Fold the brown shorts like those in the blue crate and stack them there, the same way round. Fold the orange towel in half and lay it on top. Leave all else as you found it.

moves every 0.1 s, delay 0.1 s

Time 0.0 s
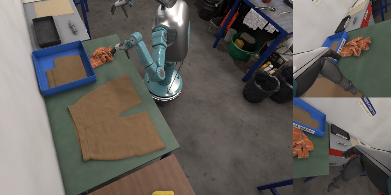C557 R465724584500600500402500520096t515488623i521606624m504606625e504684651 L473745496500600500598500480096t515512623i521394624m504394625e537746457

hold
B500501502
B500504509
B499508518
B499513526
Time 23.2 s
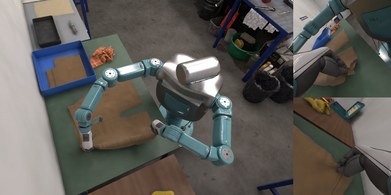C557 R441768335500600500509500400000t515535624i521550625m505550625e462720425 L535754358500600500562500422000t514462625i520448626m503447626e612728315

R497491506500497500500 L493482515e486485505
R497491505500497500500 L493483516500502500500e487486505
R498492505500497500500 L493485516500502500500e486488506
R498494505500497500500 L493487514500502500500
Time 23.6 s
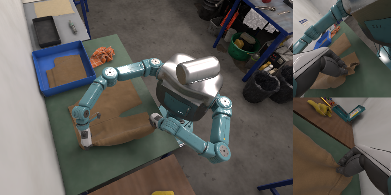C557 R440764338500600500514500401000t515535624i521550625m505550625e462719426 L532746364500600500560500420000t514462625i520448626m503447626e606722317

R498495505500497500500 L494489512500502500500
R498496504 L496491511
R499497502500499500500 L498495507
L499498503
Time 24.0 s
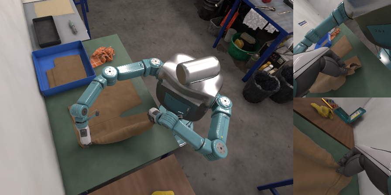C557 R439762339500600500517500402000t515535624i521550625m505550625e462718427 L529742369500600500558500418000t514461625i520448626m503447626e601719319

hold
L500500499
hold
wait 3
B498497500
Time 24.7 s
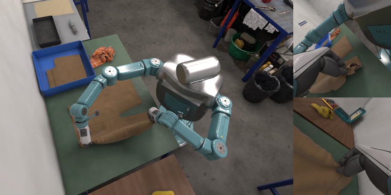C557 R439762339500600500518500402000t515535624i521550625m505550625e462718427 L529742369500600500558500418000t514461625i520448626m503447626e601719319

B493489500
B487478500
B481467500
B476458500
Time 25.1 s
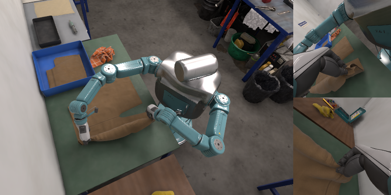C557 R436762346500600500518500402000t515535624i521550625m505550625e459718432 L526742376500600500558500418000t514461625i520448626m503447626e599719324

B472452500
B470448499
B469446499
B469446500
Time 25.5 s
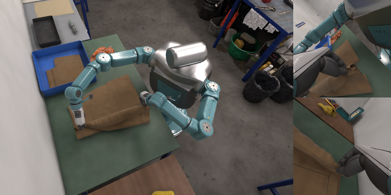C557 R425762369500600500517500402000t515535624i521550625m505550625e449718453 L515742399500600500558500418000t514461625i520448626m503447626e588719345

B470449500
B473455500
B478462500
B483470500
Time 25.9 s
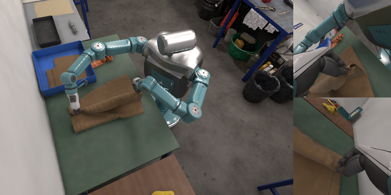C557 R414762392500600500517500402000t515535624i521550625m505551625e438718477 L505742422500600500558500418000t514461625i520448626m503447626e577719369

B489480500
B495491500
hold
hold
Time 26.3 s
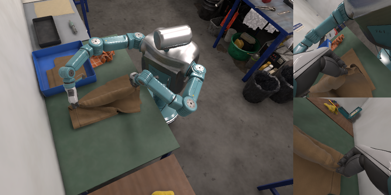C557 R410762400500600500517500402000t515535624i521550625m505551625e434718487 L501742430500600500558500418000t514461625i520448626m503447626e572719379

hold
hold
hold
hold
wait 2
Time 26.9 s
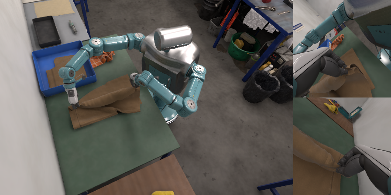C557 R411762399500600500517500402000t515535624i521550625m505551625e434718487 L501742429500600500558500418000t514461625i520448626m503447626e573719379

R499501501498499499500 L497501507499501500500
R499502502496499499500 L494503515499501499500
R498504503495498498500 L492505521498502499500
R498504503494498498500 L491507523497502499500
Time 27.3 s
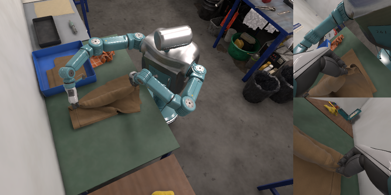C557 R410762400501600496519496402000t515535624i521550625m505551625e433719488 L500743433501600499557499418000t514461625i520448626m503447626e570718380

R498505503494497497500 L490509524497503499500
R497505504493497497500 L489510526498503498500
R497506504492497497500 L488511527497503498500
R497507504492497497500 L489513527497503499500
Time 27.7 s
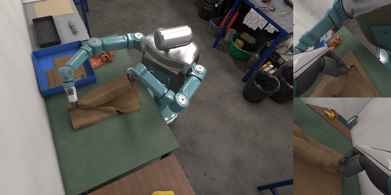C557 R410765401506599487522486404000t515535624i521550625m505551625e431723492 L495747443503600495553494416000t514461625i520448626m503447626e562717385

R497507505492497497500 L489515527497502499500e480497516
R497507505492497497500 L489516526497502498500e480495518
R497508505492496497500 L489517526496501498500e481491519
R497508504491496498500 L489520525496501499500e482494519
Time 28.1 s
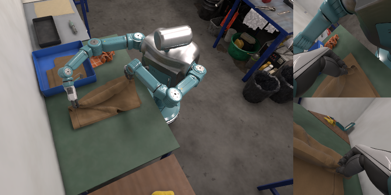C557 R409767402511596476526474407000t515535624i521550625m505551625e430728496 L490753454506599490550488414000t514461625i520448626m503447626e552716392

R498509504491496498500 L490522523496500499500e482500519
R498508504492496498500 L491522522497500499500
R497509504493496498500 L491523521497500499500
R498508504493496498500 L491523519497500499500
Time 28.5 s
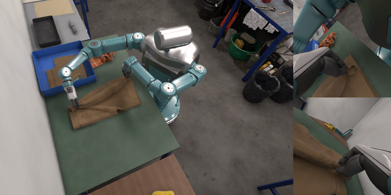C557 R408771403516592465530462413000t515535624i521550625m505551626e429734499 L486762464508598484550482415000t514461625i520448626m503447626e544715400

R498508504493497499500 L493522517497500499500
R497507504493498499500 L494521515497500499500
R498506503494498499500 L495520512497500499500
R499505502496498499500 L495516510498500499500
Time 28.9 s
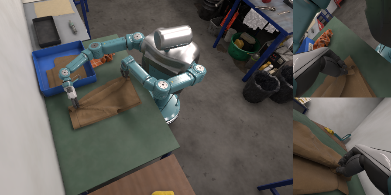C557 R407774405519588457533453418000t515535624i521550625m505551626e430739499 L483772470510597479549477416000t514461625i520448626m503447626e538719407

R499503501498498499500 L498509506
L500503502
hold
L500500500
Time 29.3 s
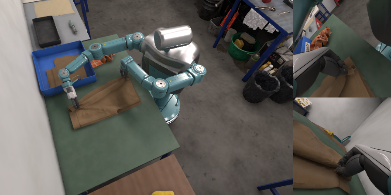C557 R407775405521587455534450420000t515535624i521550625m505551626e430741498 L482775472510597478549476416000t514461625i520448626m503447626e536720410

Rt504533485i497478489m500489494 Lt505465483i498522489m502512494
R500500499501500501500t503523491i498487494m500496496 Lt504476489i499513493m501505496
R500500499502500501500t501504498i500508501m500509499 Lt502497497i500493500m501493499
R500500500503500501500t500490500i500517500m501515500 Lt501513499i500484500m499485499
R500500500504500502500t501487501i501518501m501514500 L500501501501500500500t501517500i501483500m500486500
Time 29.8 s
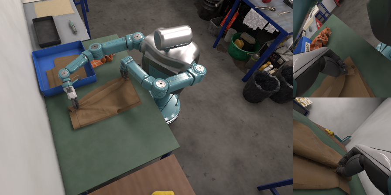C557 R407775405521587456534452420002t514536624i520552626m504553625e430740498 L482775472510597478549476416000t514461624i520446626m504445625e536721410

R501500500504500502500t500485501i501517499m500514501 Lt500518500i501486499m500488500
R500500500503500501500t500493500i500507499m500507500 Lt500508500i500494499m500495500
R499500501503500501500i500502499 L500500500501500501500t500502500i500499500
R500499501504500502500t500501500 L499500501
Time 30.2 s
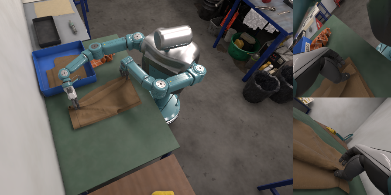C557 R407775405519590461535457417033t515523625i521571625m504570625e430739498 L482775472510597479549477416033t515477624i521429625m504430625e536721410

R499499502505501502500 L499499502503500501500
R497499504506502503500 L498499505505500502500i500501500
R496499506507502503500 L498499507506500503500
R496499508507501503500 L497499509506500503500
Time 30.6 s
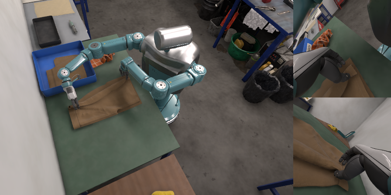C557 R406775406515593467536464414032t515523625i521570625m504570625e430737498 L481775474508598483549481415032t515477624i521430625m504430625e537722409

R495498510507501502500 L496499511506500503500
R494498511507501502500 L495499512506500503500
R494498511507501503500 L495499512506500502500e499503501
R495498510507501503500 L495499510506500502500e499503501
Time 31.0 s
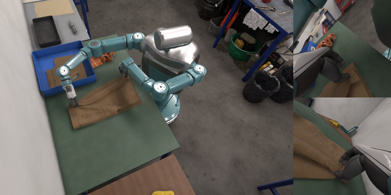C557 R404774411511597476535474410032t515524625i521570625m504570625e429733499 L479775478504600492550491414032t515477624i521430625m504430625e537725409

R497497509507501503500 L496498507506500503500e500506499
R499496508507502502500 L496497506506499503500
R500495507506505502500 L496496503505498502500
R501493506505507502500 L497494501503496501500
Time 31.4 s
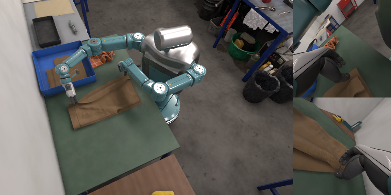C557 R402773415507599486534485407032t515524625i521570625m504570625e429730500 L477774482500600500551500414032t515477624i521430625m504430625e537727408

R503488505505508502500 L497489500503494501500
R504483504505509501500 L497484500503494501500
R504479503504509501500 L497480499503494501500e503483496
R504477503504509501500 L498477499503494501500e504476496
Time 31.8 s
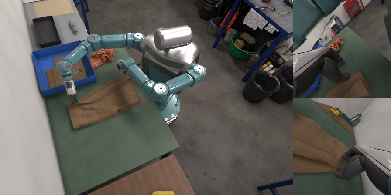C557 R403768417503600493524493403032t515524625i521570625m504570625e428726505 L476770483498600505557505418032t515477624i521430625m504430625e538726407

R505475503505509501500 L498475499503494501500e505476497
R505475502505508501500 L498476499503494501500e505478498
R503484501503505501500 L499485499e504485498
R502495500501502501500 L500495499
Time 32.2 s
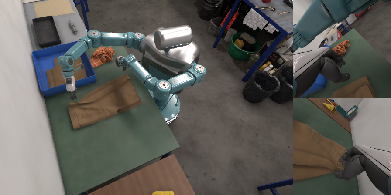C557 R405758419501600499511499401032t515524625i521570625m504570625e428719507 L475759482496600509564510423032t515477624i521430625m504430625e540716406

R500500500
hold
Rt500497500i500503500m500503500 L500499499t500503500i500496500m500497500
R500500500500501500500t500491500i500508500m500509500 L503498495499499500500t500509500i500491500m500491500
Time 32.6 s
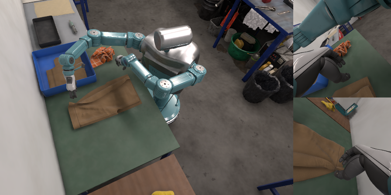C557 R405757419500600500509500400032t515524625i521570625m504570625e428719507 L475758482496599510564510424032t515477624i521430625m504430625e540715406

R500500499500502500500t500486500i500513500m500514500 L506497490499497499500t500512500i500488500m500488500
R502499499500503500500t500483500i500517500m500517500 L509495487499497499500t500510500
R502500499500503500500t500482500i500518500m500518500 L509494484499497499500i500495500
R502500499500503500500t500482500i500518500m500518500 L510494482499497499500
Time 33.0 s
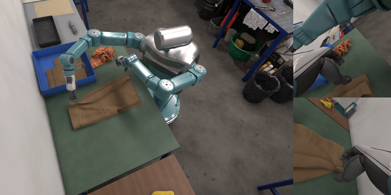C557 R405757419500600500506500400057t515511625i521583625m504583625e428718508 L477757479496600508567509426053t515487624i521419625m504419625e542713403

R504500499500503500500t500483499i500514500m500518500 L511494480498496499500
R505500498500504500500t500488498m500512500 L512494478498495499500
R506500498500505499500i500506499 L512494477498495499500
R508500498500505500500e500495504 L511494475498496499500e519491485
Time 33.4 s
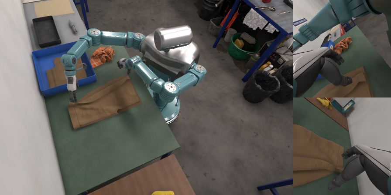C557 R407757418500600500501500400096t515491624i521603625m504605625e428718509 L482754470497600506571506430057t515489624i521418625m504417625e548710397

R509500498500504500500e500495503 L511494473498495498500
R510500498500504500500e500496502 L512495471498495498500
R510501497500505500500 L511496469498495498500
R511499497499505500500 L511496468498495499500
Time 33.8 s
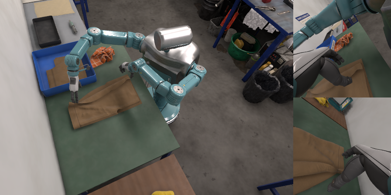C557 R410757417500600500495500400096t515488623i521604625m504606625e428717510 L487752459498600503576503435057t515489624i521418625m504417625e557707390

R513500498500506500500 L511497466498494499500
R515501497500509500500 L512497463498492499500
R518502496500512500500 L512498460499490499500
R523503495500514500500 L512498456500488499500e533498485
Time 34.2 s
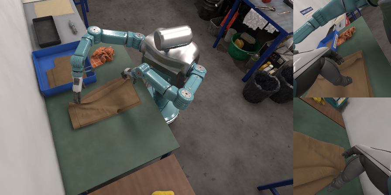C557 R416757416500600500485500401096t515488623i521604625m504606625e428715511 L492750444500600500582501442057t515489624i521418625m504417625e567707384

R527504495500515500500 L512499453500488500500
R529505495500515500500 L512498452499489500500
R530507495500515499500 L511499452499489500500
R530507494500514499500e503491488 L508499454500488499500
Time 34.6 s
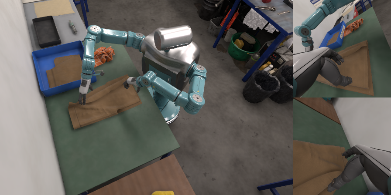C557 R426759415499600500464500407096t515488623i521604625m504606625e429713510 L498750425500600500590500457057t515489624i521418625m504417625e581708378

R529508495500514500500 L506499456500488499500
R525508497500514500500 L502500460500489500500
R521509498500514499500 L498500464500489500500e511500498
R517509499500511499500 L496501469500489500500e505497500
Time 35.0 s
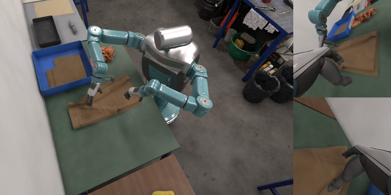C557 R438762413499600500446499416096t515488623i521604625m504606625e430710504 L500749406500600500596500473057t515489624i521418625m504417625e591710375

R515509500500508500500 L494500472499489500500
R514510502500507500500 L494501474499489500500
R512512503500507500500 L494502476499489500500
R511512504500506500500 L494503478500489500500
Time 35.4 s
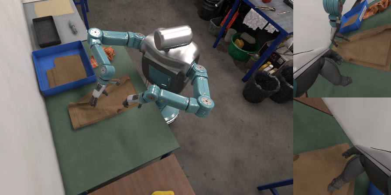C557 R445766413500600500435500424096t515488623i521604625m504606625e431710499 L499750394500600500599500488057t515489624i521418625m504417625e592709375

R510512505501506500500 L494503481500490500500
R510512505501506500500 L493504483500491500500
R508512505500505500500 L493504484499491500500
R507511505500505500500 L494504486499492500500
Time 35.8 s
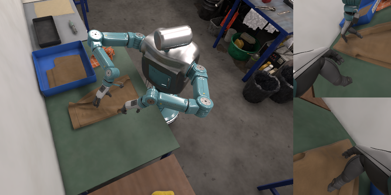C557 R449771415500600500428500431096t515488623i521604625m504606625e432712496 L496751386500600501600500503057t515489624i521418625m504417625e591710375

R506510505500505499500 L494503488500492501500
R505510505500504500500 L494503490500493501500
R503509505500503500500 L495503492500494500500
R502505503 L497502495
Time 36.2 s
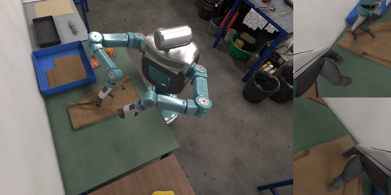C557 R452775417500600500424500436096t515488623i521604625m504606625e432714494 L494753380500600500599500515057t515489624i521418625m504417625e590710376

hold
hold
hold
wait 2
R498502505
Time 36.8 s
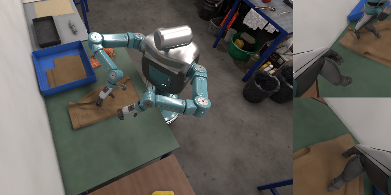C557 R453777418500600500423500437096t515488623i521604625m504606625e432714494 L493753379500600500598500518057t515489624i521418625m504417625e589710376

R497503510e498497509
R496503514e497497513
R495501516e496500516
R494501518
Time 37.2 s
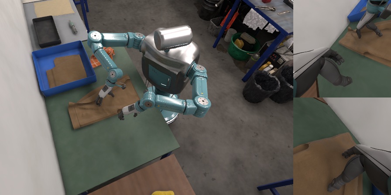C557 R451777421500600500423500437096t515488623i521604625m504606625e431713497 L493753379500600500598500518057t515489624i521418625m504417625e589710376

R494501519
R493500521
R492500522
R492500523
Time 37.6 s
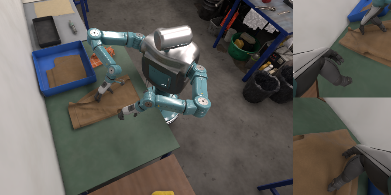C557 R449778429500600500423500437096t515488623i521604625m504606625e429715506 L493753379500600500598500518057t515489624i521418625m504417625e589710376

R492500524
R492500524
R492500524
R492500524
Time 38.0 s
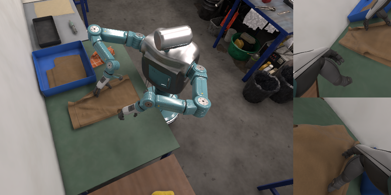C557 R445778439500600500423500437096t515488623i521604625m504606625e428717518 L493753379500600500598500518057t515489624i521418625m504417625e589710376

R493500524
R494497524
R495493523
R496488518
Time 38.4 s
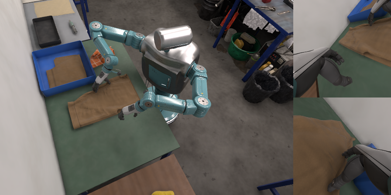C557 R442777449500600500423500437096t515488623i521604625m504607625e428720531 L493753379500600500598500518057t515489624i521418625m504417625e589710376

R498485512
R499483506
R501482501
R502482498e500490496
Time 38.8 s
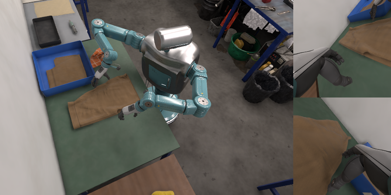C557 R441771455500600500423500436096t515488623i521604625m504607625e430720539 L493753379500600500598500518057t515489624i521418625m504417625e589710376

R502483497e499489495
R503484496
R503486496
R502491497
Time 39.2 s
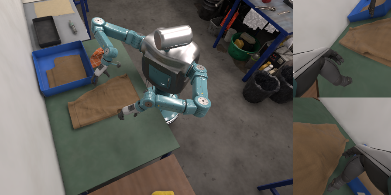C557 R442764454500600500423500437096t515488623i521604625m504607625e430717537 L493753379500600500598500518057t515489624i521418625m504417625e589710376

hold
hold
hold
hold
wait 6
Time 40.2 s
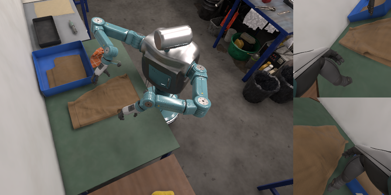C557 R442762453500600500423500437096t515488623i521604625m504607625e430716536 L493753379500600500598500518057t515489624i521418625m504417625e589710376

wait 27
R501500499t500502501i500499500m500499500 L499500501
Rt500511501i500494501m500493500 L494500506500499500500
Rt500516501i500489500m500488500 L488501511e487494504
R500501499500501500500t500512501m500488500 L483501515500499500500
R500501498t500508500i500495498m500488500 L481502516500499500500
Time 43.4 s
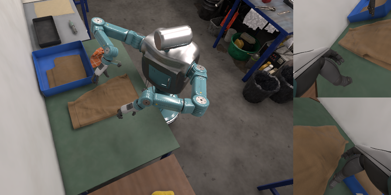C557 R443762453500600500423500437083t515498624i521594627m504598625e430716535 L490753382500600500598500519057t515489624i521418625m504417625e586709376

R501502498i500494499m500488500 L480503517500498500500
R502503498t500501498m500490500 L480504519
R502503497t500506499i500494500m500495500 L479506520500498500500
R501504497t500505500i500495500m500497500 L480507519
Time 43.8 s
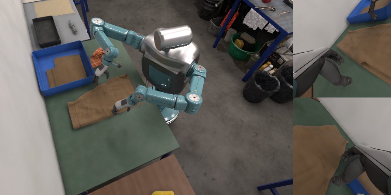C557 R443763452500600500422500437067t515504624i521587625m504585625e430715534 L481755389500600500598499521057t515489624i521418625m504417625e577708379

R501505497500501500500t500505500 L481508519500498501500
R502506497t500502500m500498500 L482509519500498501500e481498510
R502506496t500507500i500495500m500497500 L483511519500498500500
R503507496t500501500i500499500m500499500 L484513518499498500500
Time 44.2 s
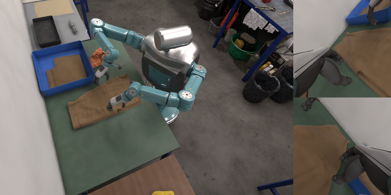C557 R444765451500600500422500438059t515510624i521583625m504583625e429715532 L473758397500600500597500524057t515489624i521418625m504417625e568708383

R503510495500501500500m500501500 L485518518
R503513494t500498500i500502500 L486522517500499500500
R503515494500501500500m500501500e498499490 L489524514
R502515496 L492524511500499501500
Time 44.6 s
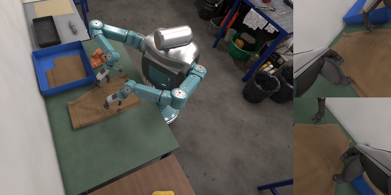C557 R445770449500600500421500439057t515511624i521582625m504583625e429716528 L466766405501600500597499526057t515489624i521418625m504417625e560711387

R501513498 L496520507
R501512500500501500500 L498516503
R500510500 L499514501
R500509500 L500513501
